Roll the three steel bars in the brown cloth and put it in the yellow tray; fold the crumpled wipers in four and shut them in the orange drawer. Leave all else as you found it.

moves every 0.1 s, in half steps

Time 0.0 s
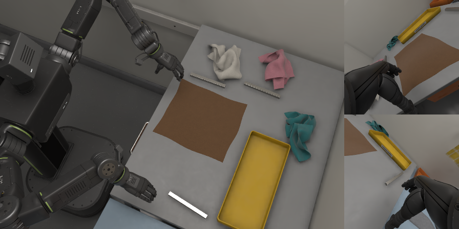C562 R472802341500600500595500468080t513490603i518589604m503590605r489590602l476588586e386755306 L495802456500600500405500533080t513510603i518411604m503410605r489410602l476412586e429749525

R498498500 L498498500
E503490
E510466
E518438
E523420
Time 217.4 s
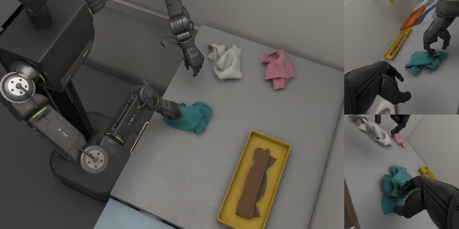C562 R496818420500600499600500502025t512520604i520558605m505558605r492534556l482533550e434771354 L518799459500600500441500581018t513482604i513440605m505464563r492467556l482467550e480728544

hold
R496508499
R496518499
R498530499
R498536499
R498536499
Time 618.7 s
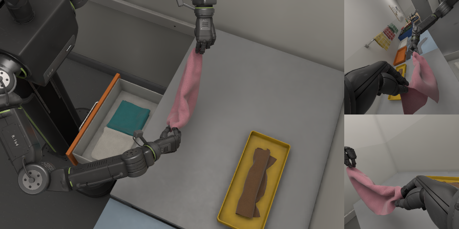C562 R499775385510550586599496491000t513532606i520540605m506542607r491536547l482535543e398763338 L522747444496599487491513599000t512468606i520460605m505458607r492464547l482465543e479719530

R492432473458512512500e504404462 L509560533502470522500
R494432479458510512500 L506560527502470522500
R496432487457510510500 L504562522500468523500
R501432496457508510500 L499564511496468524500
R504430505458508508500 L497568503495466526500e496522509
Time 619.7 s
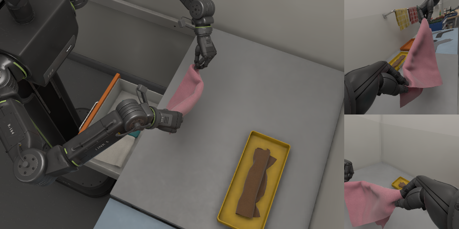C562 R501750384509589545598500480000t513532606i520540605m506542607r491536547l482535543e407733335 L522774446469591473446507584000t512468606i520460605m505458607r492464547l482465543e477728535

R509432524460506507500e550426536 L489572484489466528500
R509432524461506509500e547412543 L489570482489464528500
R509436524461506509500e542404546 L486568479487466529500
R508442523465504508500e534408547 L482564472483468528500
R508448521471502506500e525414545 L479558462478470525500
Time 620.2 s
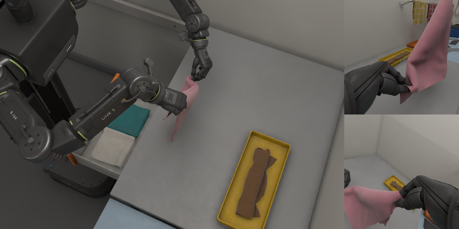C562 R503739387505597523597500476000t513532606i520540605m506542606r491536547l482535543e416716342 L520786442461582459430501571000t512468606i520460605m505458607r492464547l482465543e477733535

R505454519474500505500e521422544 L477556455473470522500
R505458517476500505500e517426545 L473552449471470523500
R505460517476500505500e514430548 L472550445471472521500
R503462518478500504500e512434549 L472546445471472521500
R503466518482500503500e511444545 L474540453474476518500
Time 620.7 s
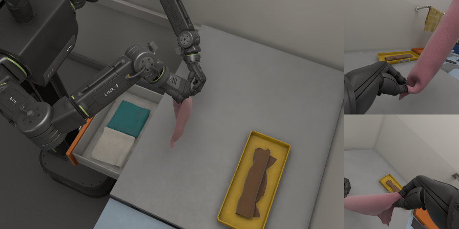C562 R505731391501600505597500476000t513532606i520540605m506542606r491536547l482535543e419701351 L515797430459565436416501555000t512468606i520460605m505458607r492464547l482465543e477742532

R501472512486500502500e508458535 L479532462479480514500
R500482506e507474525 L487520477
R499490502 L492510486493494504500
R498496499498500501500
hold
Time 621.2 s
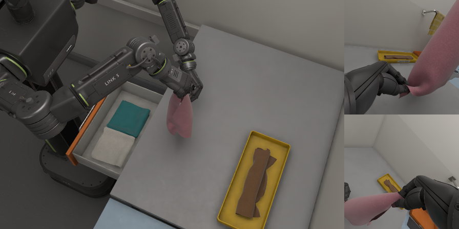C562 R505728392500600500597500476000t513532606i520540605m506542606r491536547l482535543e419696355 L513800426460557428413500549000t512468606i520460605m505458607r492464547l482465543e477748530

hold
R496498501
hold
hold
hold
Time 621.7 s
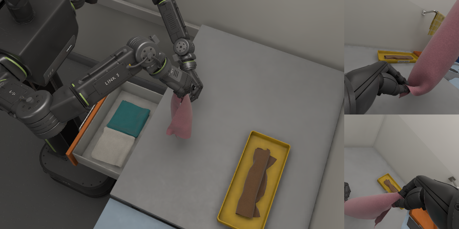C562 R505728392500600500597500476000t513532606i520540605m506542606r491536547l482535543e419696355 L513800426461557428413501549000t512468606i520460605m505458607r492464547l482465543e477748530

hold
hold
hold
hold
hold
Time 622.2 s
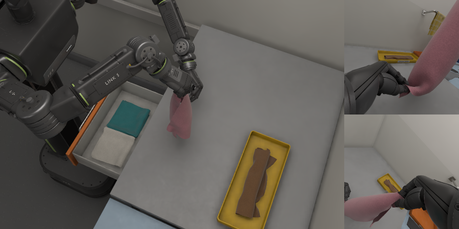C562 R505728392500600500597500476000t513532606i520540605m506542606r491536547l482535543e419696355 L513800426461557428413501549000t512468606i520460605m505458607r492464547l482465543e477748530

hold
Lt502487495i498504498m499506496
Lt501494498i500498500m500499498r500500501l500500501
Lt501506499i501487502m500489499r500501503l501501504
Lt501512499i501482501m500484499r500501505l501502506
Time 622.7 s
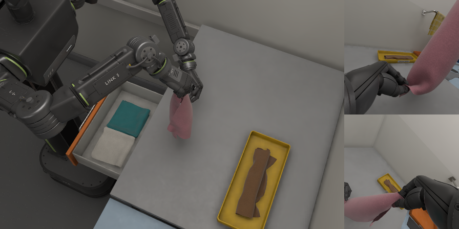C562 R505728392500600500597500476000t513532606i520540605m506542606r491536547l482535543e419696355 L513800426461557428413501549002t512469605i520456606m505453605r492465549l482466545e477748530

Lt502513499i501481500m500484499
Lt500509500i500487499m500491500
Li499495499r500500502
Ll500500502
Lr500500502
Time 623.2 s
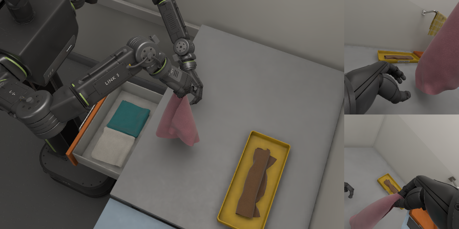C562 R505728392500600500597500476000t513532606i520540605m506542606r491536547l482535543e419696355 L513800426461557428413501549027t512480605i520441606m505441605r492465553l482467549e477748530

hold
Lr500500501
hold
Lr500501501
hold
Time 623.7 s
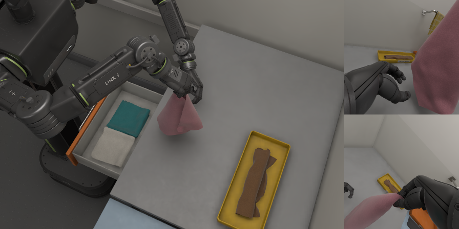C562 R505728392500600500597500476000t513532606i520540605m506542606r491536547l482535543e419696355 L513800426461557428413501549027t512480605i520441606m505441605r492466555l482467550e477748530

hold
hold
hold
hold
hold
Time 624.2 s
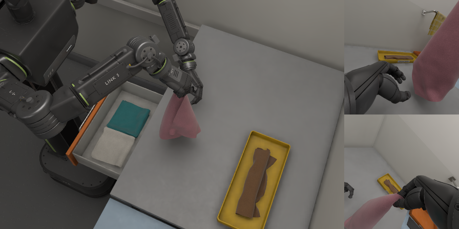C562 R505728392500600500597500476000t513532606i520540605m506542606r491536547l482535543e419696355 L513800426461557428413501549027t512480605i520441606m505441605r492466555l482467550e477748530

hold
L498492509
L500484523498498501500
L504472543497498503500
L508464558495496504500
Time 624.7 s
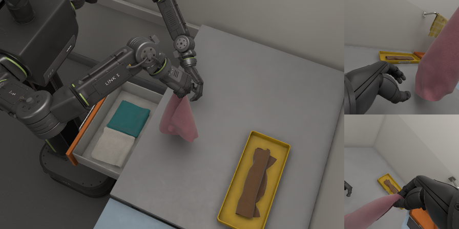C562 R505728392500600500597500476000t513532606i520540605m506542606r491536547l482535543e419696355 L514798429461557428412501548027t512480605i520441606m505441605r492466555l482467550e476748533

L511458570495496504500
L510458572495496504500
L508464564
L505470548496498501500
L502480531
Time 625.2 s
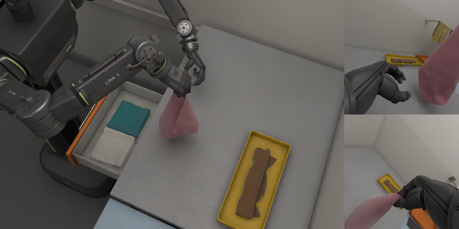C562 R505728392500600500597500476000t513532606i520540605m506542606r491536547l482535543e419696355 L516791442462554425411500546027t512480605i520441606m505441605r492466555l482467550e469746543

hold
hold
hold
hold
L498498499
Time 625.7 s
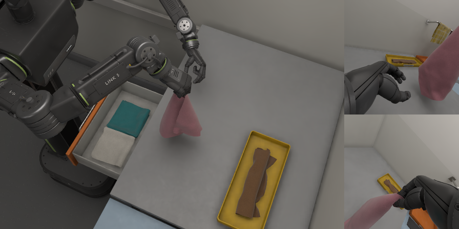C562 R505728392500600500597500476000t513532606i520540605m506542606r491536547l482535543e419696355 L516790444462553425411500546027t512480605i520441606m505441605r492466555l482467550e468746544

hold
hold
hold
hold
hold
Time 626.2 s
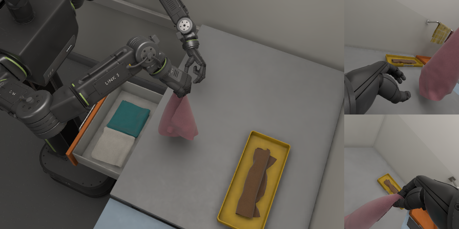C562 R505728392500600500597500476000t513532606i520540605m506542606r491536547l482535543e419696355 L517790444462553425411500546027t512480605i520441606m505441605r492466555l482467550e468746544

hold
hold
hold
hold
hold
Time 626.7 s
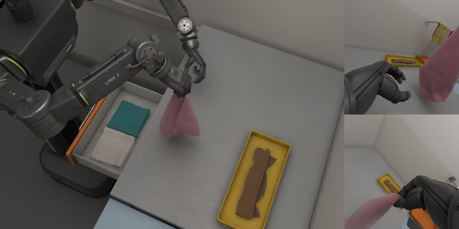C562 R505728392500600500597500476000t513532606i520540605m506542606r491536547l482535543e419696355 L517790444462553425411500546027t512480605i520441606m505441605r492466555l482467550e468746544

hold
hold
hold
hold
hold
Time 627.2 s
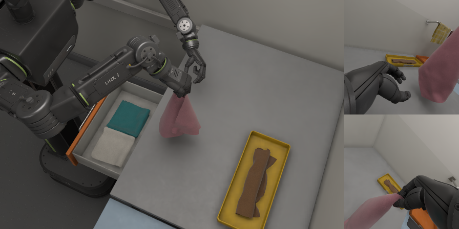C562 R505728392500600500597500476000t513532606i520540605m506542606r491536547l482535543e419696355 L517790444462553425411500546027t512480605i520441606m505441605r492466555l482467550e468746544

hold
hold
hold
hold
hold
